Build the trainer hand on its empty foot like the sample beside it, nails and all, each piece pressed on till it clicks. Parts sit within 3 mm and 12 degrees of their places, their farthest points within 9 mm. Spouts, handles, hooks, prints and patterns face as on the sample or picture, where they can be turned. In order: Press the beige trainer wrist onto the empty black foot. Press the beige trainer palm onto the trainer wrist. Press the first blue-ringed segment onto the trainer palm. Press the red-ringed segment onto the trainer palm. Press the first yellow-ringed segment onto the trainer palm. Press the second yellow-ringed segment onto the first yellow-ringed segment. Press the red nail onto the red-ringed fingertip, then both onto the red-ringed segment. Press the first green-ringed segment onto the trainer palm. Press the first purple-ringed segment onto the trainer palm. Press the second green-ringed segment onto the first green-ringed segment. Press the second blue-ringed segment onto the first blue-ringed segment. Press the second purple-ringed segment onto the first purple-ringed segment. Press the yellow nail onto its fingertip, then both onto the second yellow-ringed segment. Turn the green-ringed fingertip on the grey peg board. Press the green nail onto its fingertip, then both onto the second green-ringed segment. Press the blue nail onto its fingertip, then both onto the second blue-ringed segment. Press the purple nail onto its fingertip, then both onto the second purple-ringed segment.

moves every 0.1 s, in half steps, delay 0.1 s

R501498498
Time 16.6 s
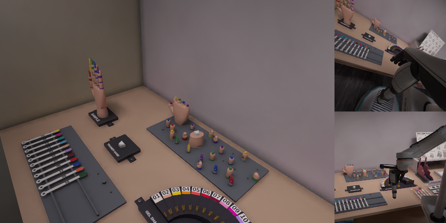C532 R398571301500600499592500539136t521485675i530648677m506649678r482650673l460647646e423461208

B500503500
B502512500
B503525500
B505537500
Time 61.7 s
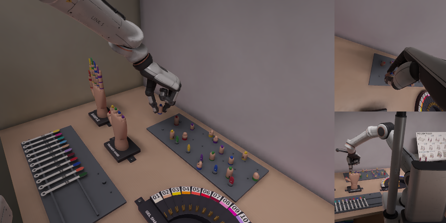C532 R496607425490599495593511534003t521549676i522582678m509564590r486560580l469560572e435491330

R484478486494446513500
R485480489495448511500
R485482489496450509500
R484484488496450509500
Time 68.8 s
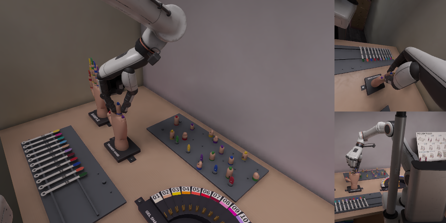C532 R464590398494600501401494509001t521550676i523582678m509564589r486561580l469559572e445489321

Rt500499500i500501500
Rt500499500i500502499
Rt500499500
Rt500495500i499506500m500498504r500499502l501498504
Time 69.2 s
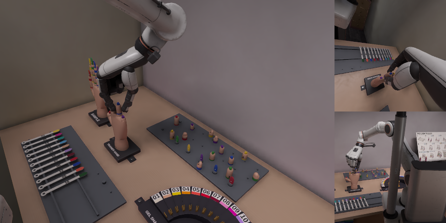C532 R464589398494600501401494509006t521547676i523584678m509564589r486561580l469559572e445488321

Rm500496506r500495505
Rm500499510r500497509l501497508
Rm500500506r500499505
Rm500500504r500500503
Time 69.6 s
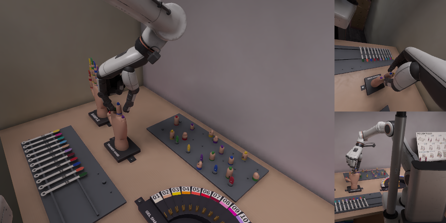C532 R464590398494600501401494509011t521543676i522590678m510561596r486557585l469557577e445488321

Rm499500503r500500503l501500502
Rm499500503r500501504l501500503
Rm499500503r500500503
Rm500500503r500500503l500500502
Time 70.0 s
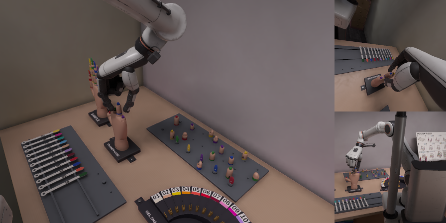C532 R464590398494600501401494509012t521542676i522591678m509561601r486557590l470556582e445488321

R499488497i500499500m500501504
R499468497t501508498i501490497m500501502r499500500l501500500
R499454497t500501501i500497500m500501502r500500501l501500501
R499448497t500502501i500496500
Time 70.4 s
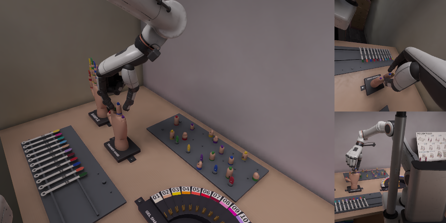C532 R464587398494600501401494509010t521544676i522588678m509561604r486557593l470556584e444488321

R505456503500504500500t500500501
R515472511498508499500
R531492523499518497500t501516495i502485495m500500497r500500497l500500497
R547508535500530496500t500502500i500500501m500500501r499500500l500500499
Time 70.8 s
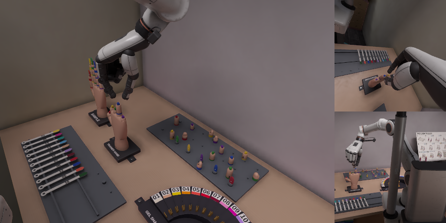C532 R465578400495600501401495512006t521546676i522584678m509562605r486557594l470555585e444486319

R554516541499544493500t501506499i501495499m500500499r500500499l500500499
R551522542497556492500t501511497i502489496m500500496r500501497l500501497
R545520536498562490500t500496502i499505501m500500501r500500501l500500501
R539518529500564491500t499493502
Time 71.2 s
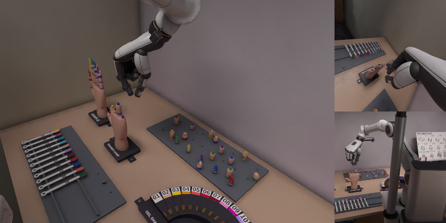C532 R476581409499600499410500543000t522556674i524575676m509562603r486558592l470556583e448490321

R532516526500564491500t499492502m500500503
R531516523499564493500
R527514522499564493500i500501500
R526514521501564494500
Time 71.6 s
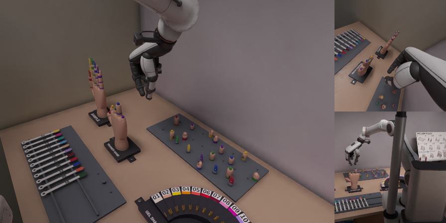C532 R485586415502600493440506580003t521549676i522584678m509562605r486557594l469555584e446487318

R526514521502564496500
R526514519502564496500
R525514516502564496500
R523514517504562495500
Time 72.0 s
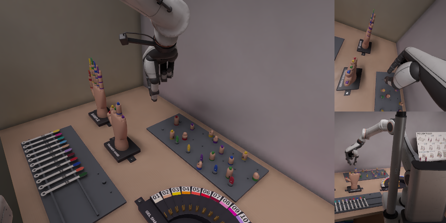C532 R491590420500600490485509598003t521548676i522584678m509562605r486557594l469555584e443484317

R523514517506558496500
R520514514504552495500
R521512512504548495500
R516512512504544495500
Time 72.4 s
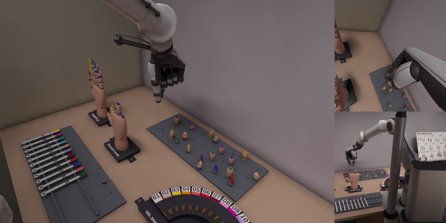C532 R496593424497600493528508596003t521548676i522584678m509562605r486557594l469555584e441483317

R515512511504540495500
R515514511505536494500
R515514511505534494500
R516514512503536495500
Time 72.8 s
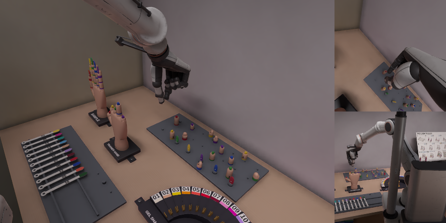C532 R500597427497600497557505582003t521548676i522584678m509562605r486557594l469555584e439484320

R520516514503538495500
R523522517503540493500
R527532522504540491500
R535546530504542491500
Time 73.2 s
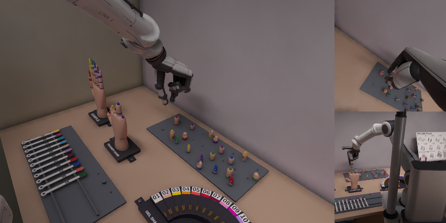C532 R505601430499600500578501562003t521548676i522584678m509562605r486557594l469555584e438488325

R536554528504540491500
R523548517503528493500
R509534509501514494500
R502516501500506496500
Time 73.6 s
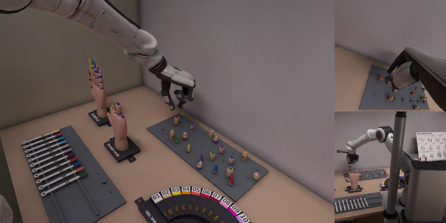C532 R512612436504600502592496539003t521548676i522584678m509562605r486557594l469555584e440500335

hold
hold
hold
hold
